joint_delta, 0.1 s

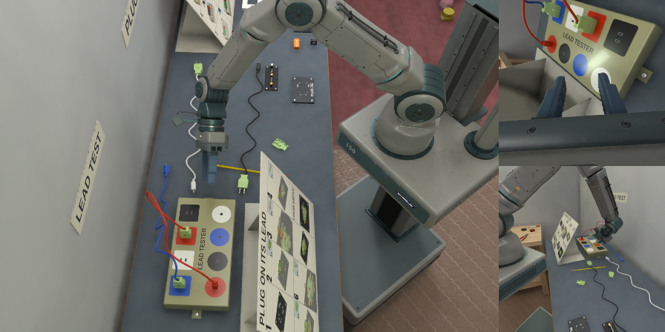R joints 46 46 3 105 64 55 -79, 532 -219 148, 50 58 -65, -8 -71 -70, 39. Torso joints 597. Base. Camera 844 381 1238, -32 -44 -84, -80 60 -1

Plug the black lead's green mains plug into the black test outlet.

R503496485516506509571500 B500500500
